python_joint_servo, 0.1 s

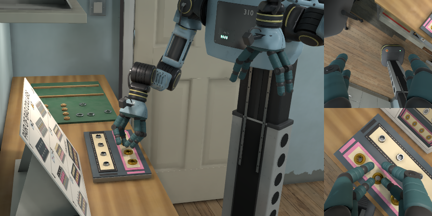R joints 10 12 -26 108 11 -87 104, 494 -116 927, 41 12 -91, 27 -96 -1, 12, tips 19 -14 131, 19 14 131, -19 14 131, -19 -14 131. L joints 126 65 -110 109 109 -98 133, 431 290 1209, 0 0 -100, 0 -100 0, 112, tips 19 66 131, 19 -66 131, -19 -66 131, -19 66 131. Torso joints 816. Base. Camera 1326 813 1494, -68 -65 -34, -70 71 5
right.servo_j([0.183, 0.217, -0.448, 1.880, 0.192, -1.512, 1.807])
right.gripper.move(0.012)
right.move_thumb(0.019, -0.014, 0.131)
right.move_index(0.019, 0.014, 0.131)
right.move_middle(-0.019, 0.014, 0.131)
right.move_ring(-0.019, -0.014, 0.131)
left.servo_j([2.206, 1.129, -1.917, 1.896, 1.894, -1.708, 2.314])
left.gripper.move(0.112)
left.move_thumb(0.019, 0.066, 0.131)
left.move_index(0.019, -0.066, 0.131)
left.move_middle(-0.019, -0.066, 0.131)
left.move_ring(-0.019, 0.066, 0.131)
torso.move(0.816)
base.move(0.000, 0.000, 0.000)

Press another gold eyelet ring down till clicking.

right.servo_j([0.135, 0.244, -0.419, 1.933, 0.190, -1.519, 1.824])
right.gripper.move(0.013)
right.move_ring(-0.019, -0.015, 0.132)
left.servo_j([2.206, 1.130, -1.917, 1.898, 1.894, -1.708, 2.316])
